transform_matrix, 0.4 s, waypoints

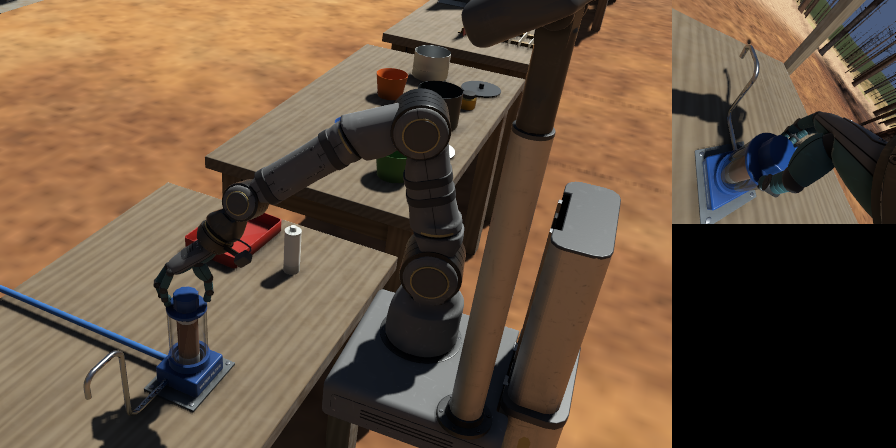R 447 166 193, -1 -1 -100, 85 53 -1, 55, tips 13 6 104, 18 73 105, 4 73 105. Base. Camera -116 993 1003, 28 -79 -55, -92 -38 7
matrix: -0.529 0.849 -0.011 0.447 0.849 0.529 -0.006 0.166 0.001 -0.013 -1.000 0.193; gripper: 0.055; thumb: 0.013 0.006 0.104; index: 0.018 0.073 0.105; middle: 0.004 0.073 0.105
base: 0.000 0.000 0.000

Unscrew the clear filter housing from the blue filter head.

matrix: -0.009 1.000 -0.002 0.448 1.000 0.009 -0.001 0.167 -0.001 -0.002 -1.000 0.194; thumb: 0.013 0.005 0.104
